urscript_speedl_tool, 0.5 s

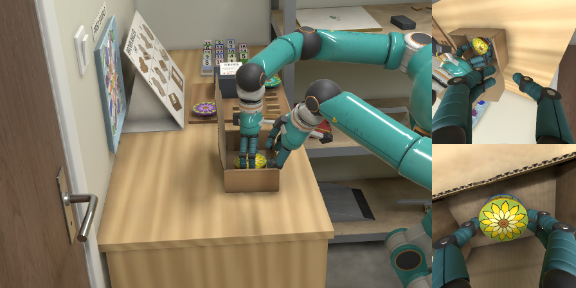R 62 769 1303, 0 100 0, -22 0 -98, 78, tips 0 -50 146, 12 45 147, -12 47 146. L 102 643 1116, -37 79 49, -20 45 -87, 29, tips 0 24 145, 12 -22 147, -12 -22 146. Base. Camera 801, -2 48 88, 100 4 0

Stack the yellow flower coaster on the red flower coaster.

speedl(in_tool([0.000, 0.001, 0.003, 0.00, 0.00, 0.00]), a=5) # right
rq_move(57) # right
set_thumb([0.000, -0.036, 0.001]) # right
set_index([0.000, 0.034, 0.001]) # right
set_middle([0.000, 0.036, 0.001]) # right
speedl(in_tool([0.000, 0.000, 0.000, 0.00, 0.00, 0.00]), a=5) # left
rq_move(197) # left
set_thumb([0.000, 0.000, 0.000]) # left
set_index([0.000, 0.000, 0.000]) # left
set_middle([0.000, 0.000, 0.000]) # left
set_base([0.000, 0.000, 0.000])
